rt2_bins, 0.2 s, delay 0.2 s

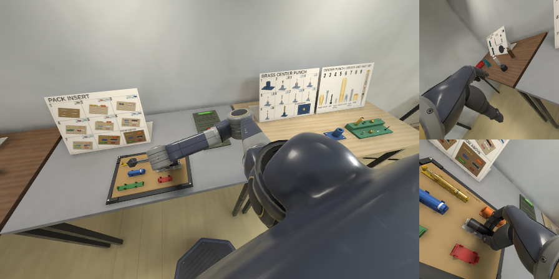R 500 -130 48, 0 0 -100, 89 -45 0, 17, tips 15 31 124, 23 63 125, 6 63 125, -10 42 56, -22 42 51. L 484 426 254, 33 18 -93, -82 -43 -37, 96, tips 15 12 123, 21 -106 124, 4 -106 125, -13 -107 122, -28 -104 102. Base. Head -40 48. Camera 94 -50 626, 51 -43 -74, -64 -77 0

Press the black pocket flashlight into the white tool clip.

0 128 128 124 128 128 128 249 128 128 128 128 128 128 128 128 128 128 128 128 128 128 128 128 128 128 128 128 128 0 128 128 128 128 128 128 128 128 128 128 128 128 128 128 128 128 128 128 128 128
